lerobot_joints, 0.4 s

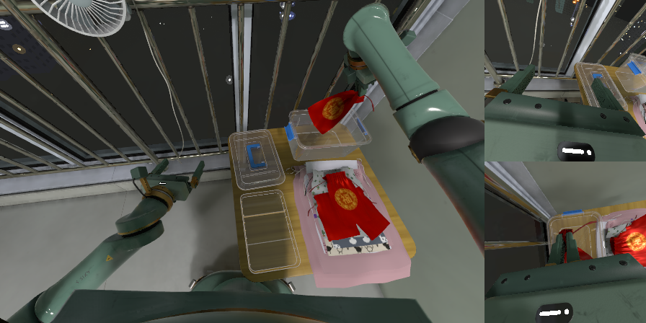R joints 91 25 -47 62 75 -141 -35, 735 -373 752, 13 -53 -84, -98 -22 -1, 7. L joints 4 35 -28 137 -15 -57 -108, 505 191 652, 92 -12 -36, -9 -99 9, 110. Torso joints 83. Base. Camera 266 2 1091, 50 1 -87, 2 -100 0
{"right_j1.pos": 91.1, "right_j2.pos": 25.0, "right_j3.pos": -46.7, "right_j4.pos": 62.0, "right_j5.pos": 75.2, "right_j6.pos": -141.0, "right_j7.pos": -35.1, "right_grip.pos": 6, "left_j1.pos": 4.0, "left_j2.pos": 34.9, "left_j3.pos": -28.2, "left_j4.pos": 137.4, "left_j5.pos": -14.6, "left_j6.pos": -56.6, "left_j7.pos": -107.8, "left_grip.pos": 100, "t1.pos": 83.2, "forward.pos": 0.0, "left.pos": 0.0, "turn_left.pos": 0.0}

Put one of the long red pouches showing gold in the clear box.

{"right_j1.pos": 93.0, "right_j2.pos": 23.1, "right_j3.pos": -47.2, "right_j4.pos": 56.3, "right_j5.pos": 73.1, "right_j6.pos": -138.4, "right_j7.pos": -35.8, "right_grip.pos": 7, "left_j1.pos": 4.0, "left_j2.pos": 35.0, "left_j3.pos": -28.2, "left_j4.pos": 137.4, "left_j5.pos": -14.6, "left_j6.pos": -56.5, "left_j7.pos": -107.7, "left_grip.pos": 100, "t1.pos": 83.2, "forward.pos": 0.0, "left.pos": -0.1, "turn_left.pos": 0.0}
